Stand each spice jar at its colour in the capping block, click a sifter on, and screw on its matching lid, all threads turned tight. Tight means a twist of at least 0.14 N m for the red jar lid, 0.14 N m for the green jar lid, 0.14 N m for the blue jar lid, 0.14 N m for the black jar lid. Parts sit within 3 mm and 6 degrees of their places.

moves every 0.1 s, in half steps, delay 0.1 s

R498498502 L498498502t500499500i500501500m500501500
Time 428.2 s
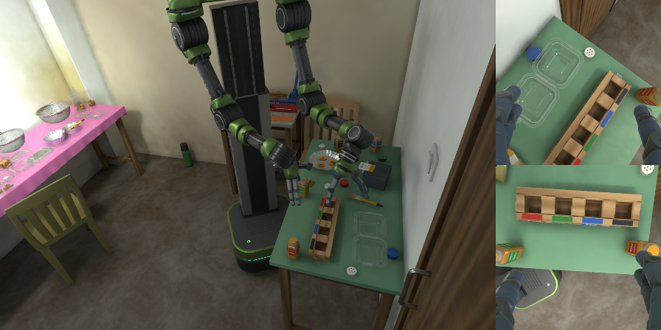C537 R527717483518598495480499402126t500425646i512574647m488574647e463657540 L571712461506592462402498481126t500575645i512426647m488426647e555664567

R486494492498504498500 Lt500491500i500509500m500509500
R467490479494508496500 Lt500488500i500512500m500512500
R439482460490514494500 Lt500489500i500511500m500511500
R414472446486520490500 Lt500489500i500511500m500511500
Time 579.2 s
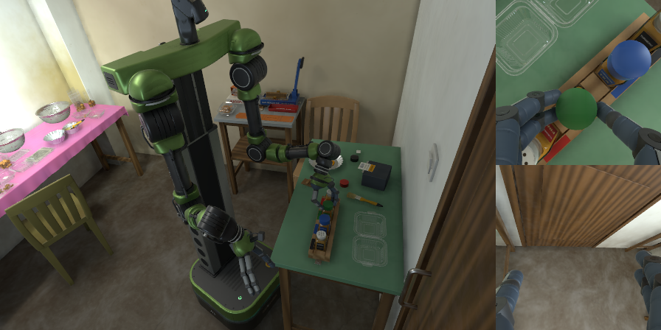C537 R488710383544572446464459416126t500425646i512574647m488574647e422709462 L558743484520593468408506462036t500526645i512473647m488473646e492710552

Lt500494498i500506498m500505499
L498498502500498500500t500499500i500501500m500501500
L498498502500496500500t500501500i500499500m500499500
L498500502500492500500t500502500i500497500m500497500
L498500500500476500500t500503500i500497500m500497500
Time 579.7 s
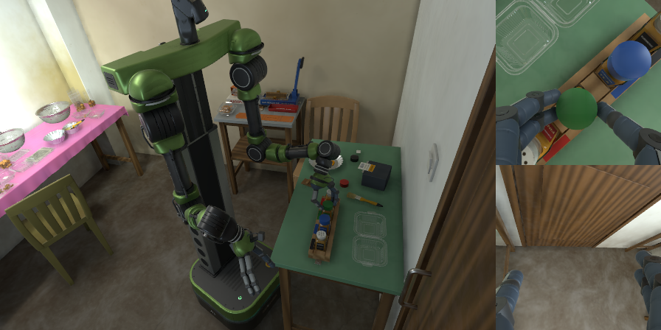C537 R488710383544572446464459416126t500425646i512574647m488574647e422709462 L558743484520593468408506460039t500528645i512471647m488472646e491710553

L498500498500434500500
L496498494500396498500m500498500
L494498494500370498500t500502500m500499500
L496498494498364498500
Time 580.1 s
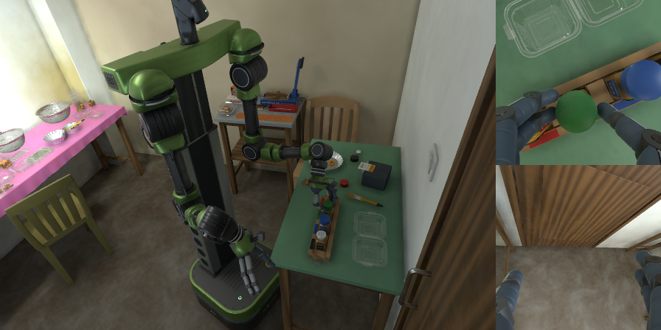C537 R488710383544572446464459416126t500425646i512574647m488574647e422709462 L558743484531593480432507427044t500530645i512469647m488469646e486710556

L498498494498364498500
L500498492498366498500t500501500
L502496492498368496500
L504496492496378496500
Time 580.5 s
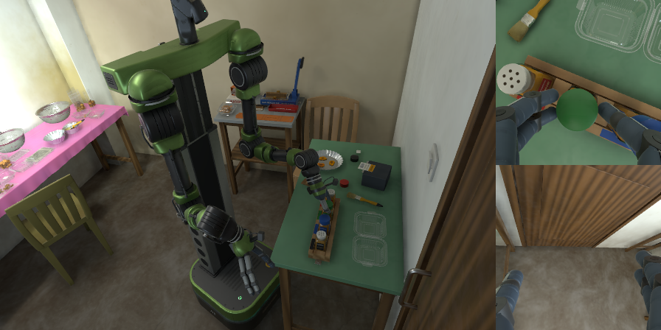C537 R488710383544572446464459416126t500425646i512574647m488574647e422709462 L558743484536593510506509401046t500532645i512469647m488469646e483709561

L502496494496416496500
L500498498498456498500
hold
hold
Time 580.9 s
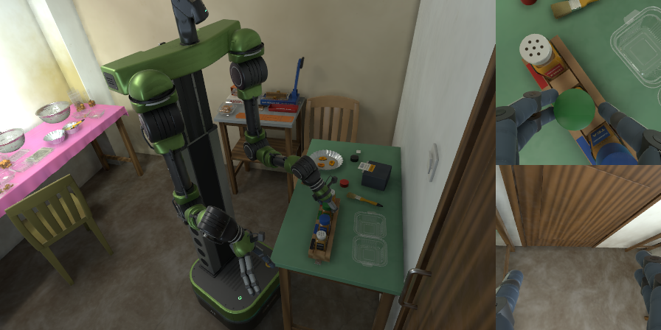C537 R488710383544572446464459416126t500425646i512574647m488574647e422709462 L559743483529592524550507414046t500532645i512469647m488469646e488710555

hold
hold
L498498502500502500500t500495500i500505500m500505500
L498498502498504500500
L498498502498506500500i500501500
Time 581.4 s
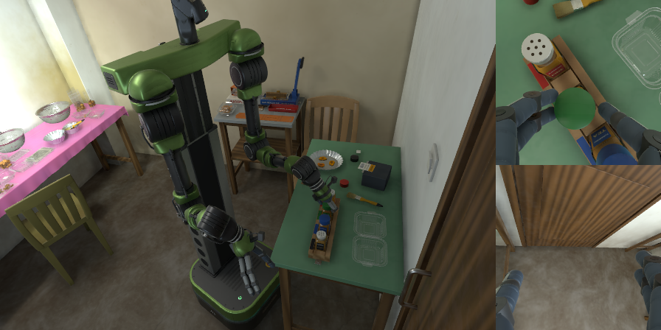C537 R488710383544572446464459416126t500425646i512574647m488574647e422709462 L559743483529592525550507414045t500531645i512469647m488469646e488710555

L498498504500514500500t500495500m500505500
L498500506500550500500t500498499i500503499m500502499
L496500508500590500500t500494499i500507499m500505499
L496500508500618500500t500493498i500508498m500506498
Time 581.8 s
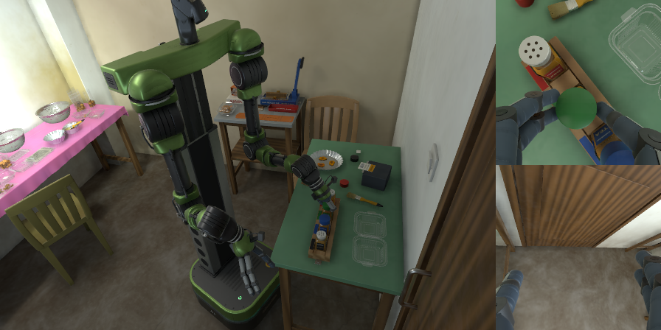C537 R488710383544572446464459416126t500425646i512574647m488574647e422709462 L559743483531593521541507409039t500527646i512470647m488472647e487710557

L496498508498628498500t500492498i500508499m500507499
L498498508498634498500t500490497i500507498m500507498
L500498508498638500500m500507498
L502498506498640500500t500490497i500507498
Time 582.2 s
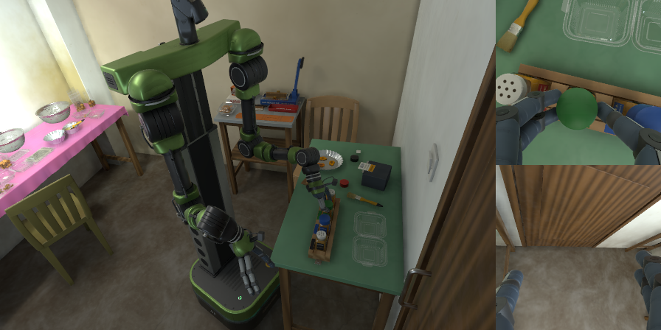C537 R488710383544572446464459416126t500425646i512574647m488574647e422709462 L558743484538593496471507405037t500527645i512473647m488474646e481709561

L502498506498638500500
L502496506498604500500
hold
hold
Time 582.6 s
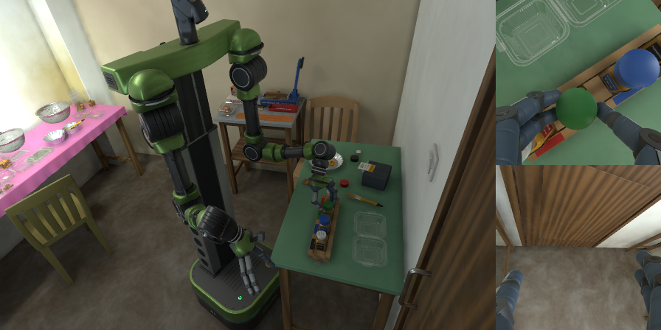C537 R488710383544572446464459416126t500425646i512574647m488574647e422709462 L558743484522592468410507457036t500526645i512472646m488473646e490710553

L498498502502504500500
hold
hold
Lt500492498m500507499
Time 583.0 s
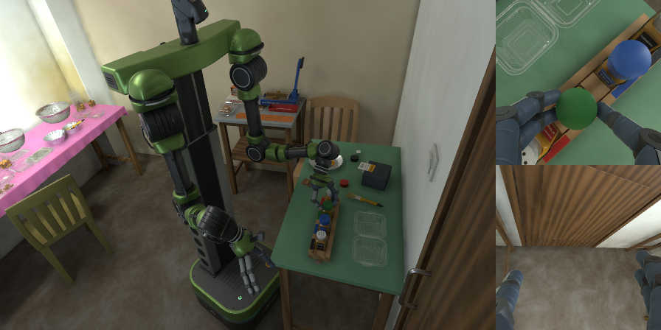C537 R488710383544572446464459416126t500425646i512574647m488574647e422709462 L558743484521592467408507461036t500526645i512472646m488473646e491710553

L500498500500496500500t500497499i500503499m500503499
L498498500500494500500t500501500i500499500m500499500
L498498500500484500500t500502500i500498500m500498500
L496498498500448500500t500503500i500497500m500497500
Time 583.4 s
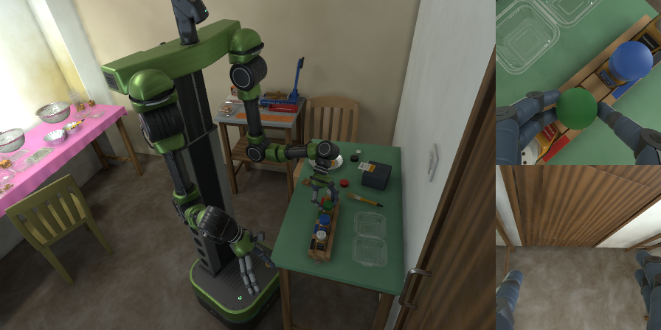C537 R488710383544572446464459416126t500425646i512574647m488574647e422709462 L558743484521592468409507459039t500528645i512471646m488472646e491710553

L496498496500406500500t500502500
L494500496500376500500i500499500
L496498494498366500500
L498498494498364498500t500501500
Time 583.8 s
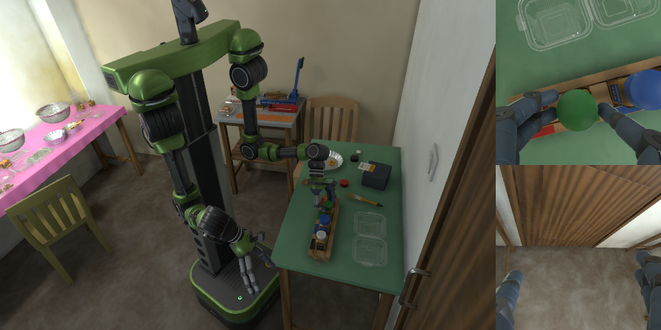C537 R488710383544572446464459416126t500425646i512574647m488574647e422709462 L558743484534593485444507418043t500530645i512469646m488470646e484710558

L500498492498366498500
L502498492498368498500t500501500
L502498492496370498500
L502498494496402498500
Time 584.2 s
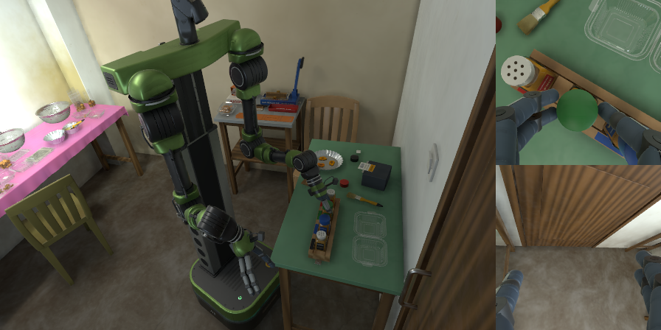C537 R488710383544572446464459416126t500425646i512574647m488574647e422709462 L559743484535593514519508402044t500531645i512469646m488470646e484709560

L500496496496444496500t500501500
hold
hold
hold
